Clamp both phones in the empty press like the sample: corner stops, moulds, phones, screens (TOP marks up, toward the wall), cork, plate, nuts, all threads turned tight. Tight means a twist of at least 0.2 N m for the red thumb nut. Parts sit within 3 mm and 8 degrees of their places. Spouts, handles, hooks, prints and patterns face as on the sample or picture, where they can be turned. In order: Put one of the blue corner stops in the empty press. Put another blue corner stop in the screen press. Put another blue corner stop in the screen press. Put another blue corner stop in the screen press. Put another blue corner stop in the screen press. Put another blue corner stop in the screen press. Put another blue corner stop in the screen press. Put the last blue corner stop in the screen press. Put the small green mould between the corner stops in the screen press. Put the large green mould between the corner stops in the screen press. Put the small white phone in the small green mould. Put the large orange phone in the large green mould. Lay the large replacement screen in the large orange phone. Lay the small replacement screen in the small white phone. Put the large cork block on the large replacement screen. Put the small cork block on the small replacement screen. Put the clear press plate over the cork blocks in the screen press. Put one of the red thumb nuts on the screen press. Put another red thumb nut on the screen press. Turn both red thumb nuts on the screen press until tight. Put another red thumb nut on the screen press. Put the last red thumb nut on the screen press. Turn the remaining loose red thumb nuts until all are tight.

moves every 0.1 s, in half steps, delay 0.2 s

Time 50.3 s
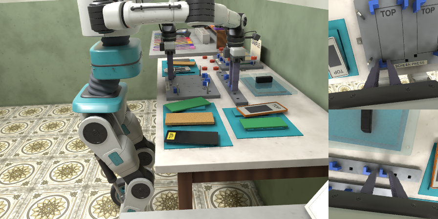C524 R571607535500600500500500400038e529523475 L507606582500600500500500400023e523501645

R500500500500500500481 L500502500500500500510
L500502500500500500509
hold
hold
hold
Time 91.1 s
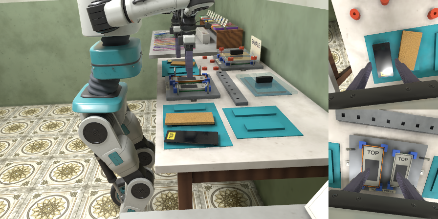C524 R527597553500600501497501400088e529510483 L522603676500600500500500400076e449529693

R492500386498504502500
R492500386498504502500
R494500386498504500500
R494500386498504500500
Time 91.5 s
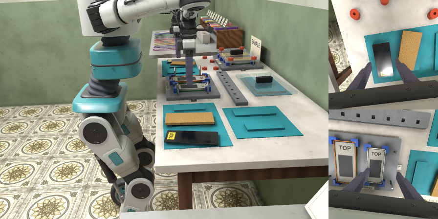C524 R525597528500600501494501400088e520510458 L522603676500600500500500400076e449530693

R492502386498504502500e421508402
R492500386498504502500e410506409
R492500386498504500500
R492500386498504500500
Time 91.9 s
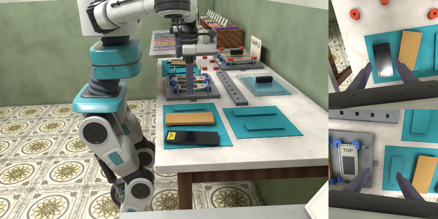C524 R523597503500600501491501400088e502511436 L522603676500600500500500400076e449529693

R494500386498504500500
R494500386498504502500
R492500386498504502500
R492500386498504500500
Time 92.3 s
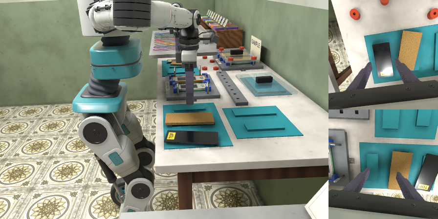C524 R521597481500600501488501401088e477518421 L522602676500600500500500400076e449529693

R494500384498506500500
R494504386
R493510388498504500500
R493518405498504500500
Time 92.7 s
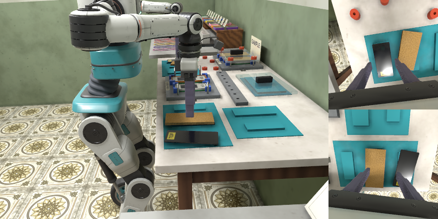C524 R519598454500600501485501401088e455526417 L522602676500600500500500400076e449529693

R496524433
R499522462e486508502
R500512484e496508502
hold
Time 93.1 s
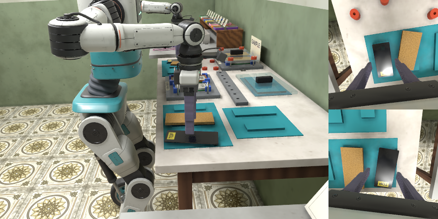C524 R518602441500600500483500401088e447529418 L522602676500600500500500400076e449529693

hold
hold
hold
R502506500500502500500
